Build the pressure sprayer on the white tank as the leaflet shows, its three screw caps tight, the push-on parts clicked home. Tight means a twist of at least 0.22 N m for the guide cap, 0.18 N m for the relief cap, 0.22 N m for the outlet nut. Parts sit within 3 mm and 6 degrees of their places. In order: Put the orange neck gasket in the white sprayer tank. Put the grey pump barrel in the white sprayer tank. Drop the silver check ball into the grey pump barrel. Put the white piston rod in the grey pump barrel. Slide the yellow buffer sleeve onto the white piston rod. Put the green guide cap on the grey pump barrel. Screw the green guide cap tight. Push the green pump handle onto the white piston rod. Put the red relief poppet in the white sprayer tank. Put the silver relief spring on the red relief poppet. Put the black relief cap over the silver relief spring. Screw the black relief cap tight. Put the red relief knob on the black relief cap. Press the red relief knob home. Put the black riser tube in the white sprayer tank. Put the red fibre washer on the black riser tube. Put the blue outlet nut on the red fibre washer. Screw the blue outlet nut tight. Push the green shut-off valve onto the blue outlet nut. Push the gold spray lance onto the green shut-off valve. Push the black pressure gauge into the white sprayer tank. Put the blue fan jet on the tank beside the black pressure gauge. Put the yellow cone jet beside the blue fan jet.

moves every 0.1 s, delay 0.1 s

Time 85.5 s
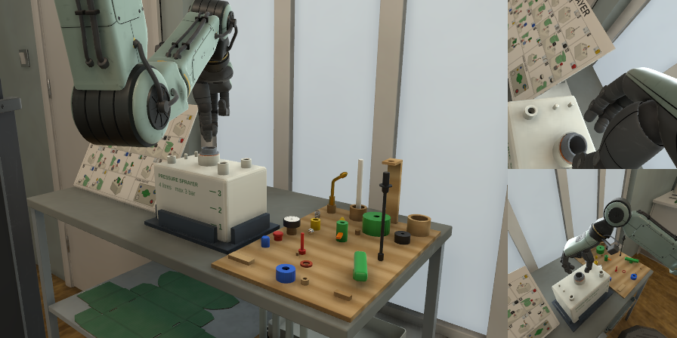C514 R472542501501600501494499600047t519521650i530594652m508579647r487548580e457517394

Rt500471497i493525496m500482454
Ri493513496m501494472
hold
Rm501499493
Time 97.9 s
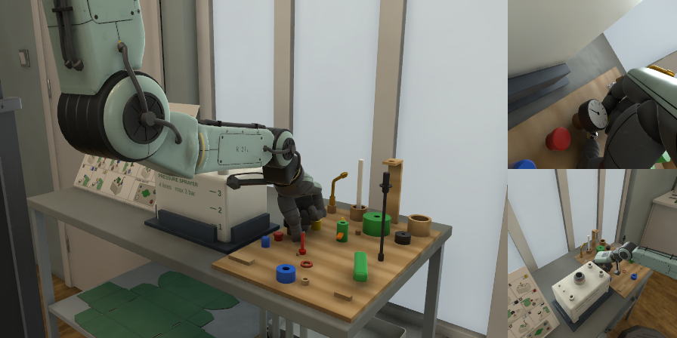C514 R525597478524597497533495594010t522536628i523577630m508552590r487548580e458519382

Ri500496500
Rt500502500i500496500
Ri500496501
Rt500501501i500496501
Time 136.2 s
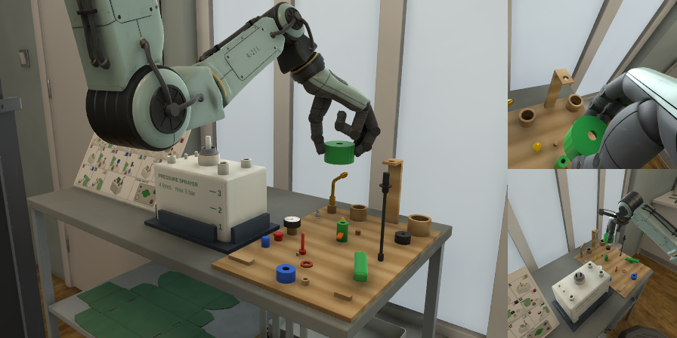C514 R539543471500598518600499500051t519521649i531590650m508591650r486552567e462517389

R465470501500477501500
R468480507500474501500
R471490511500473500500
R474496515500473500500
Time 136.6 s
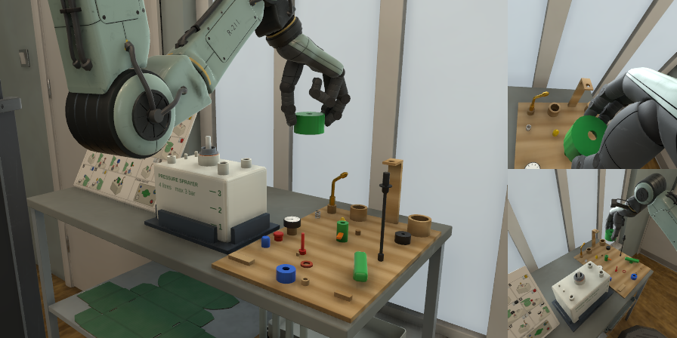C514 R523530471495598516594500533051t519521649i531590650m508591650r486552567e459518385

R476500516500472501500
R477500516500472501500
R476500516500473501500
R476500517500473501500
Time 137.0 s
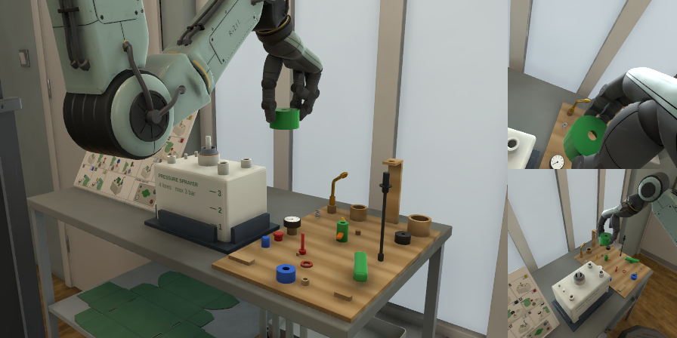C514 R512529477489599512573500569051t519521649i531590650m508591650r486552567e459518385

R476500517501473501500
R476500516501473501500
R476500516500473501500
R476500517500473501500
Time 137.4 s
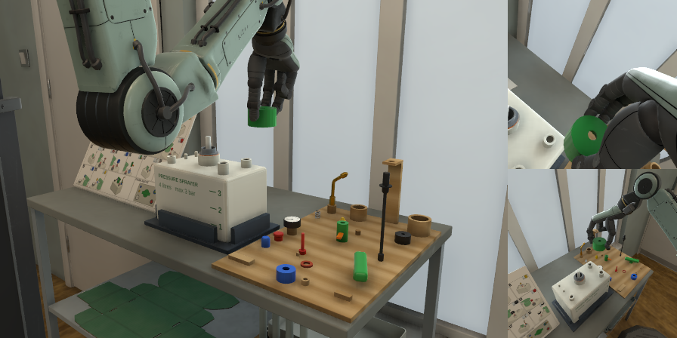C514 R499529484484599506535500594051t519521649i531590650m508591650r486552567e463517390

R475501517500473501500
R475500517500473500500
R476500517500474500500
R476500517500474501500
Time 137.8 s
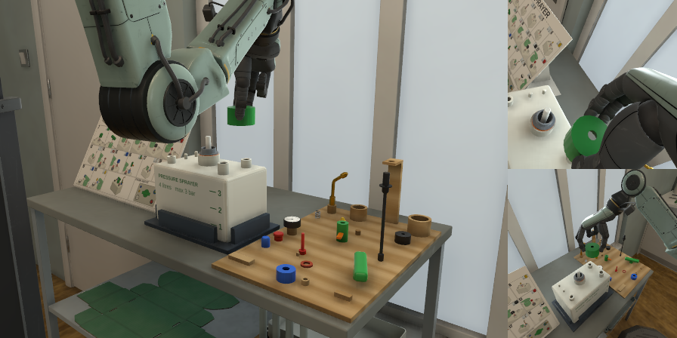C514 R490529490484599499499501600051t519521649i531590650m508591650r486552567e466515397

R475500516500473501500
R475502516500473501500
R476504516500475501500
R480508513500479501500
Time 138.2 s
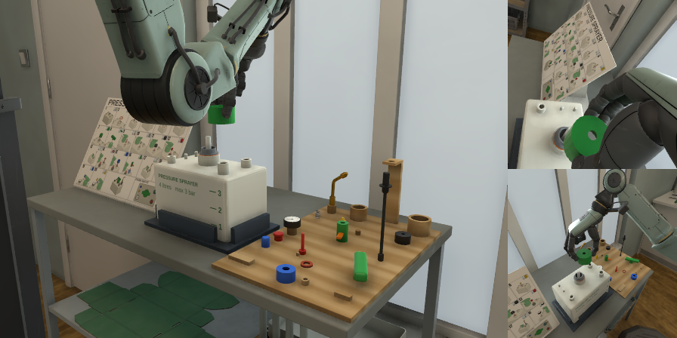C514 R479529497485599492459501591051t519521649i531590650m508591650r486552567e469512407

R486512509501485501500
R492511505501491501500
R497505501
hold
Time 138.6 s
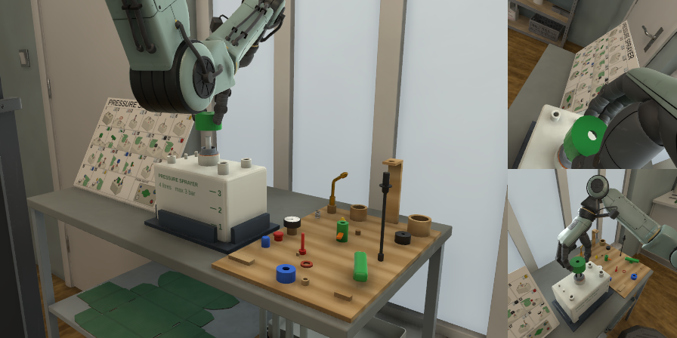C514 R472534502486598489438500578051t519521649i531590650m508591650r486552567e470509414

hold
R500500500
R500505500500500499500
R500509500
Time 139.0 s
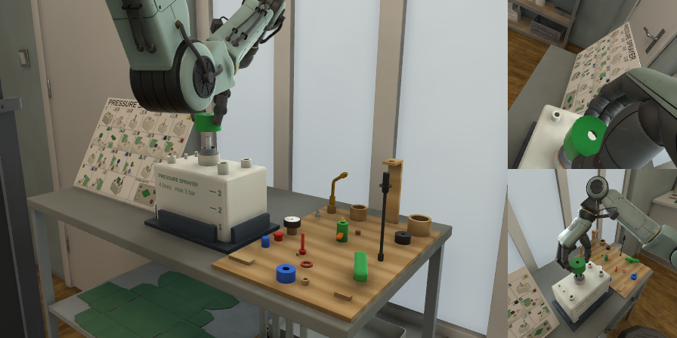C514 R472534501486598489438500578051t519521649i531590650m508591650r486552567e470509414

R500509500
R500507499501500499500
R500507499
R500506500
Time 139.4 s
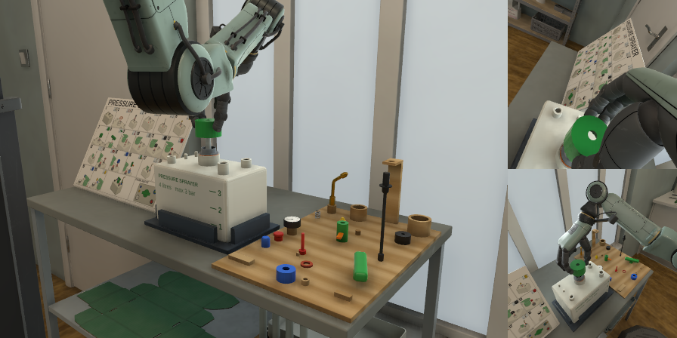C514 R472538501488599490438500578051t519521649i531590650m508591650r486552567e469510412

hold
hold
R500500500
hold
R500501499
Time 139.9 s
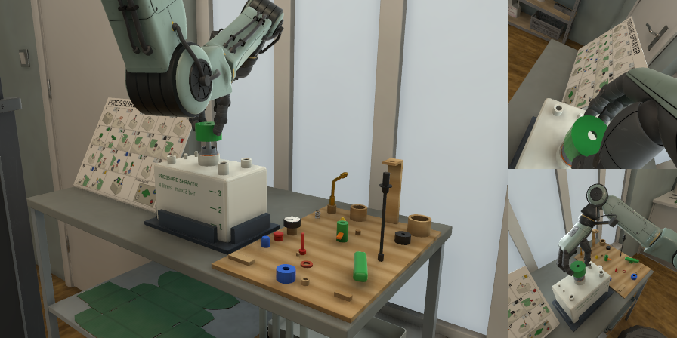C514 R472539502488599490438500578051t519521649i531590650m508591650r486552567e469510412

R500509499
R500517499
R500520499
R500518499
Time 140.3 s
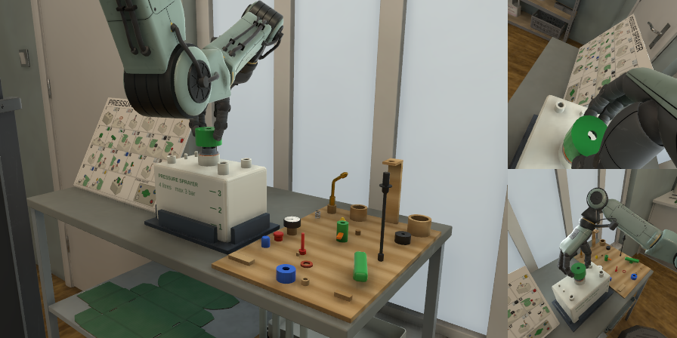C514 R472543501488599490438500578051t519521649i531590650m508591650r486552567e468511411

R500514500
R500509500
R500504500500500500500
R500501499
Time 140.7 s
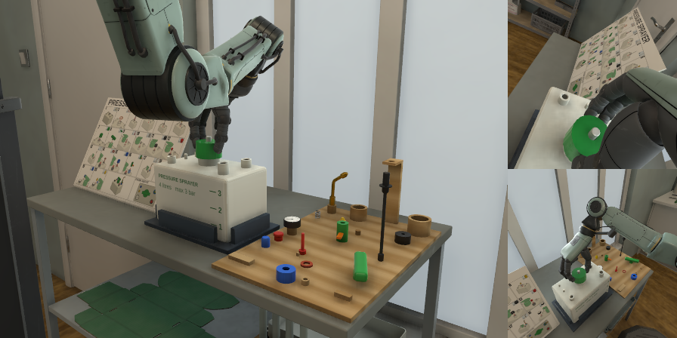C514 R472550501488599490438500578051t520521649i531591650m508591650r486552567e468511410

Rt500519497
hold
R500501499500502500500
R500501499500513500500
R500501499500524500500t500517497i499491499m500491498
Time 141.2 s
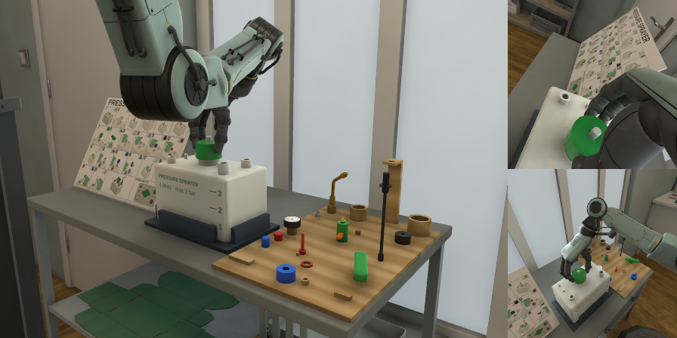C514 R472550501487599490441500581051t519521649i531591650m508591650r486552567e467512407

R500501498500532500500t501517497i499492499m500492498
R500501498500536500500
R500501499500536500500t502516497
R500501499500534500500
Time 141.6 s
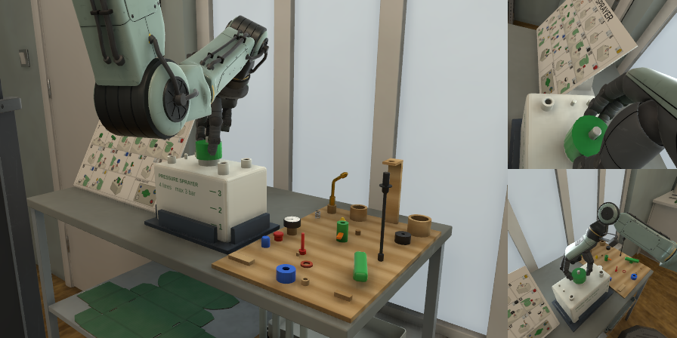C514 R472550501484599496479501598051t518521649i531591650m509592650r486552567e461516398

R500501499501532500500
R500501499501532500500
R499501499500532500500
R499501499500531499500
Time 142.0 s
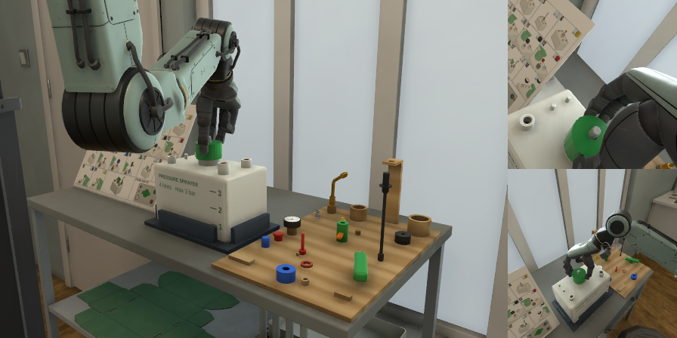C514 R472550501484599505528500596051t518521648i531591650m509591650r486552567e456518388

R499501499500530499500
R499501499500531500500t503516498
R499501500500531500500
R499501500499532500500
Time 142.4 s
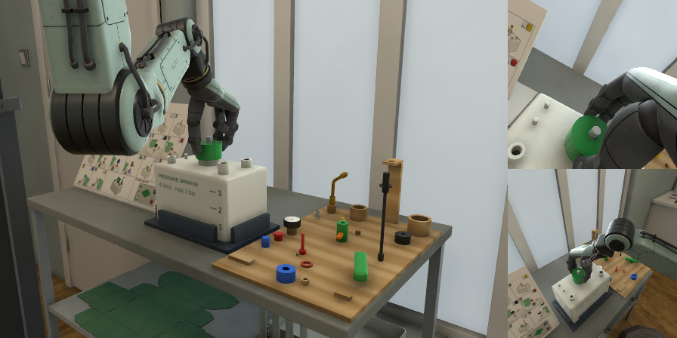C514 R472550501488599511569500573051t518521648i531591650m509591650r486552567e453518387

R498501500499533500500
R498501500499535500500
R498501501500537500500
R498501501500540500500
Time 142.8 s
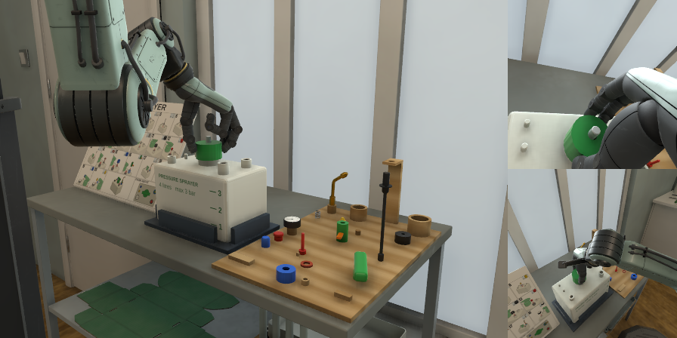C514 R472550501496599516597500523051t519521648i531591650m509591649r486552567e450516399

R498501501499542500500
R498501502499538501500
R499500502499522501500
hold
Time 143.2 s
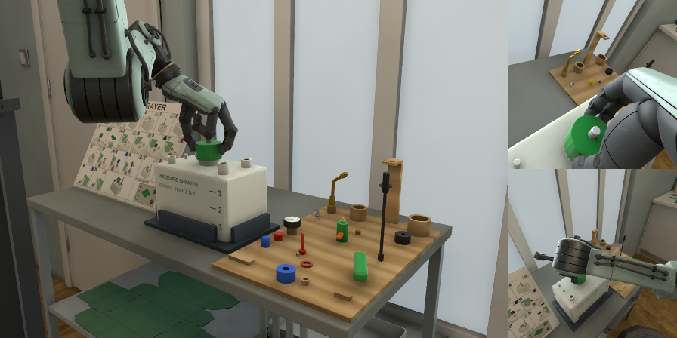C514 R472550501505598517595500470051t519521648i531591650m509592649r486552567e447511413

R500500500
hold
hold
Rt502510499i499495499m500495499
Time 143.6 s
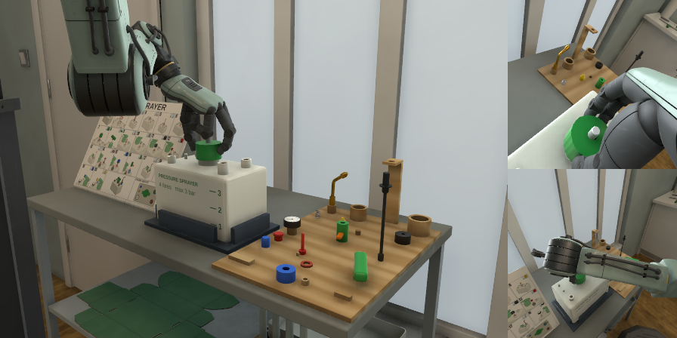C514 R472550501505599516594500465051t519521649i531591650m509591649r486552567e447510415

R500501500500499500500t500502500i500499500m500499500
Rt500499500i500501500m500501500
R500501500500498500500
Rt500499500i500501500m500501500
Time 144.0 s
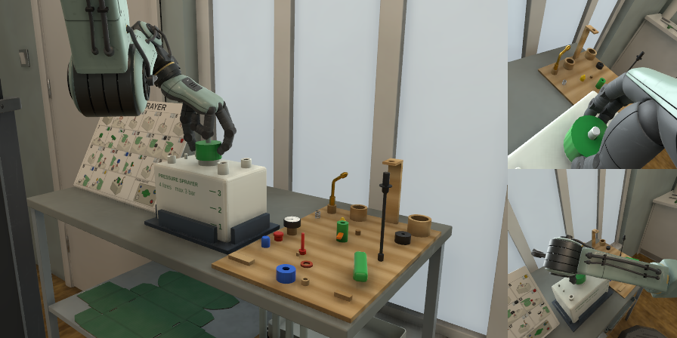C514 R472550501505599516594500466054t519519649i532592650m509593650r486552567e447510414

R500500500500496500500i500501500m500501500
R500500500500488500500t500497500i500504500m500504500
R500500499500479500500t500497500m500504500
R501500499500469500500i500502500
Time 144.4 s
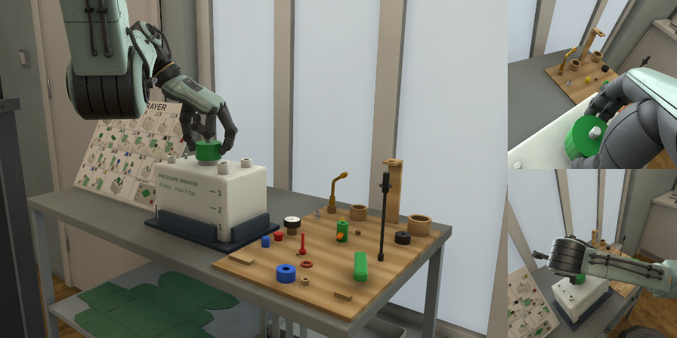C514 R472551501504599516597500475057t519518649i532594650m508595650r486552567e447512412

R502500499500462500500i500501500m499500500r500498505
R502500499500461500500i499500500m500499500r501497508
R501500499501463500500r501498509
R501500500501465500500r500499507
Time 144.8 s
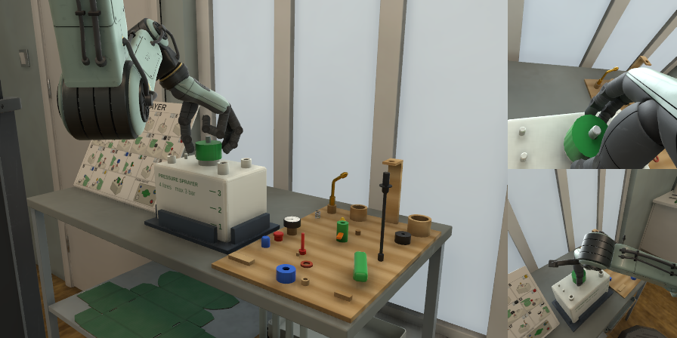C514 R472551501495599514596501528062t519516649i531596650m508597650r486549572e450516397

R501499500501467500500r500500504
R501500500501468500500t500501500r500500502
R502500500501469500500r500500501
R502500500501470501500r500500501
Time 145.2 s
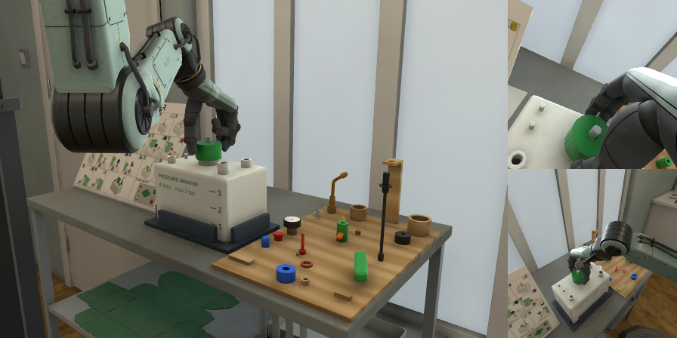C514 R472551501489599510570500572061t519516649i531596650m509596650r486549579e453518388

R501500501500470501500
R501500501500470500500
R501500501500470500500
R501500501500469501500
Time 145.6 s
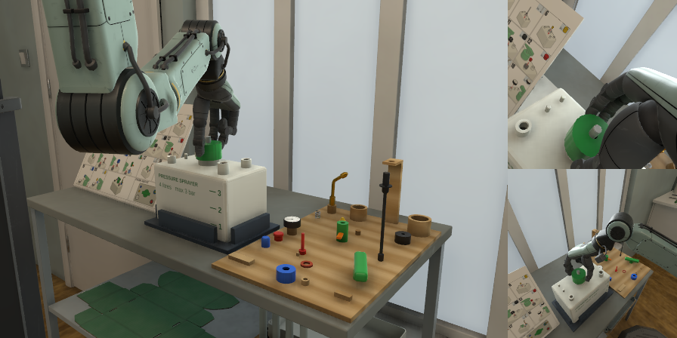C514 R472550501485599504530500595061t519516649i531596650m509596650r486549580e455518388

R501500501500468501500
R501500501500466500500
R501500501500464500500
R500500501500462500500
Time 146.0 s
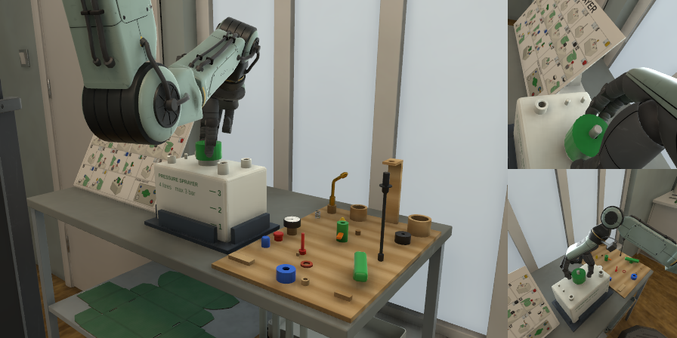C514 R472551501485599497481500598061t519516649i531596650m509596650r486549580e461516397

R500500501499460500500
R500500501499458500500
R500499502499456500500
R499499501499454500500
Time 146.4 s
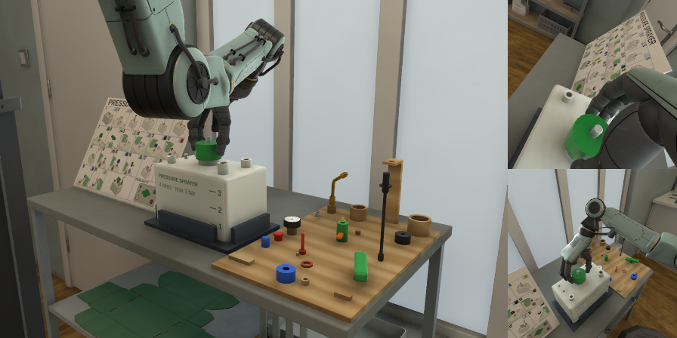C514 R472551501490599489428500569061t519516649i531596650m509596650r486549580e469510413

R499499501499456500500
R499499501499470500500
R499499500
hold
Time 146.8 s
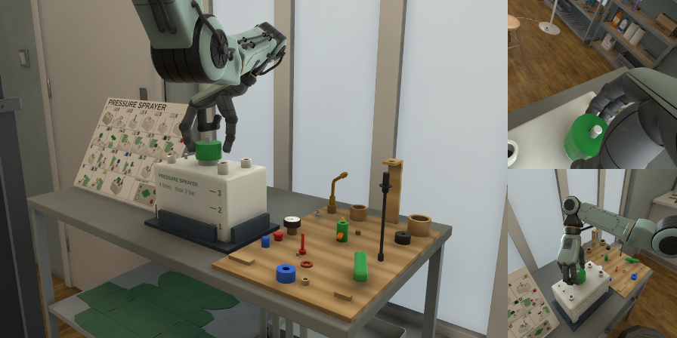C514 R472550502497599485401500517061t519516649i531596650m509596650r486549580e474499430

hold
R500500499500500500500
hold
Rt500503500i500497500m500497500
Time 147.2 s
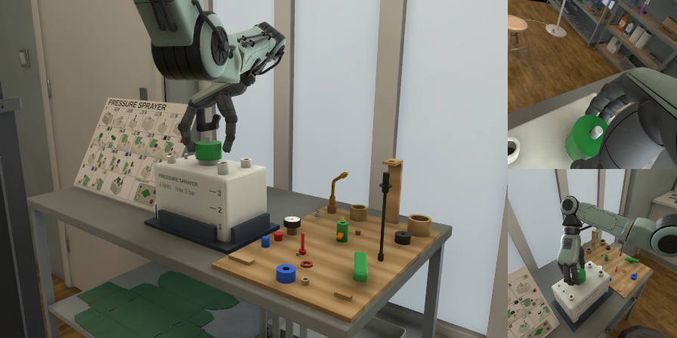C514 R472550501498599484401500515061t519516649i531596650m509596650r486549580e474498431

R500500500500501500500t500505500i500495500m500495500
Rt500505500i500495500
R500500500500501500500t500504500i500499500m499500500
R501500500500502500500t500502500i500499500m500499500
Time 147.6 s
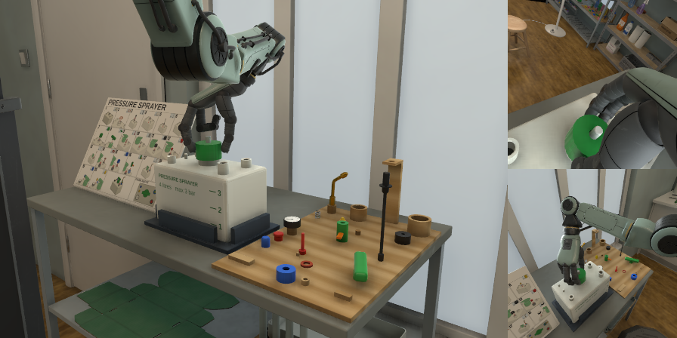C514 R472551501498599484401500516055t519520649i531593650m509594650r486549580e474499431

R501500500500503500500t501507499i500496499m500496499r500500498
R500500500500506500500t501513498i499492499m500492498r500500496
R500500499500514500500t501514498i499492499m499491498
R501500499500525500500t501515498i499491499m499491498r500500496
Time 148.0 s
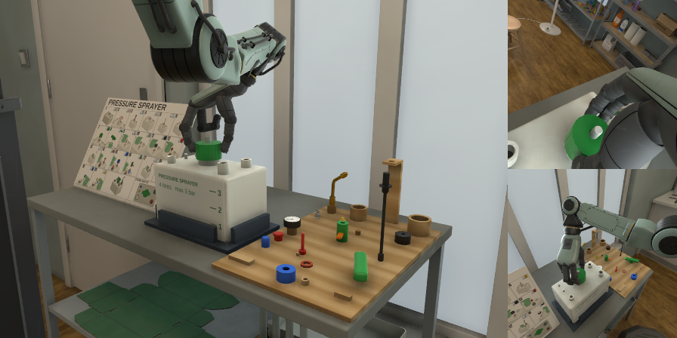C514 R472551501497599484402500521053t519521649i531592650m508593650r486549578e474500429

R501500499500536500500r500500497
R501500499500542500500r500500497
R501500498500543500500r500501497
R501500498500543500500
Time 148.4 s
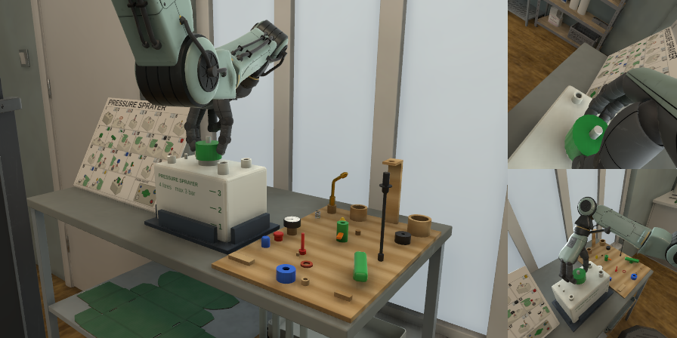C514 R472551501490599487424500566052t519521649i531591650m508593650r486549573e470508415

R501500498501541499500r500501497
R500500498501538499500
R500500498500535500500r500501497
R500500499500533500500
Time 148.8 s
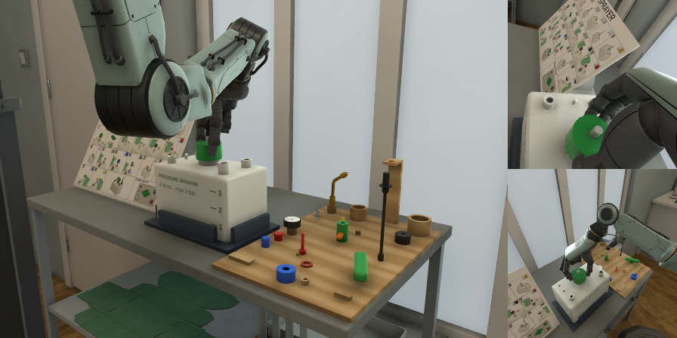C514 R472551501484599496477500597052t519521649i531591650m508593650r486550570e461516398

R499500499500532499500
R499500499500531499500
R499500499500531500500
R499500499500531500500
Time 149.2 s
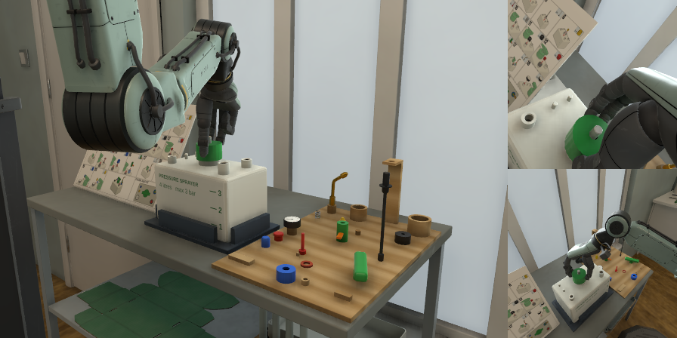C514 R472551501485599504526501596052t519521649i531591650m508592650r486551568e456518388

R499500499500530500500
R499500499500530500500
R499500499500530500500
R499500500500532500500
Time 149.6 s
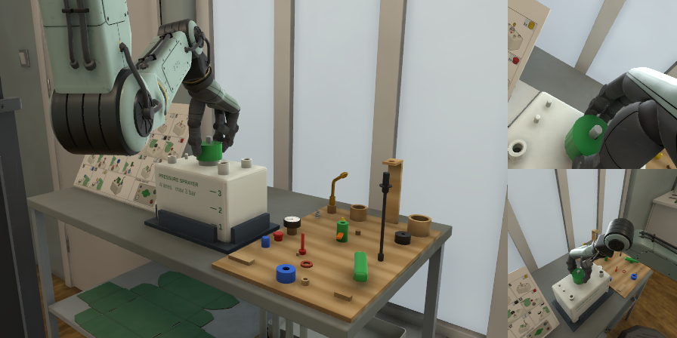C514 R472551501488599511567500574052t519521649i531591650m508592650r486551568e453518387

R498500500500534500500
R498500500499535500500
R498500500499537500500
R498500500499539500500
